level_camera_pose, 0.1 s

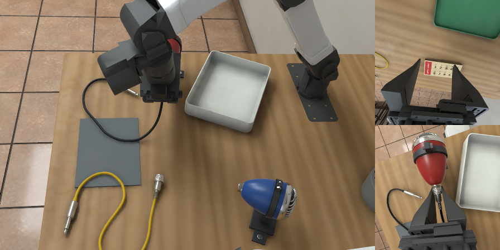R 6 588 694, 10 87 49, 99 -9 -4, 18. L 84 551 110, 1 100 3, 12 2 -99, 75. Camera 663, 7 74 67, 100 -9 0
R502647423510587549599491496018 L521638278501600503512502401075

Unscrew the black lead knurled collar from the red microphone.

R502647423513587548599488496014
